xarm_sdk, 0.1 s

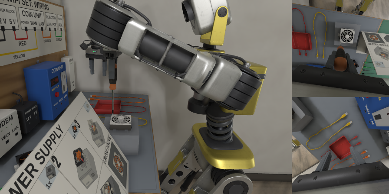R 475 -295 234, 0 0 -100, 94 -34 0, 59. L 367 -63 283, 1 0 -100, 7 100 0, 29. Base. Camera 263 622 447, -4 -94 -34, -100 2 6
right.set_servo_cartesian([475.0, -295.4, 233.6, -179.9, 0.0, 70.0])
right.set_gripper_position(459)
left.set_servo_cartesian([366.8, -63.4, 283.4, 179.9, 0.7, 175.9])
left.set_gripper_position(222)
base.move(0.0, 0.0, 0.0)

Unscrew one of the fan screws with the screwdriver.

right.set_servo_cartesian([475.0, -295.5, 233.9, -180.0, 0.0, 70.0])
left.set_servo_cartesian([367.4, -64.2, 283.4, 179.9, 0.7, 147.4])
left.set_gripper_position(1)
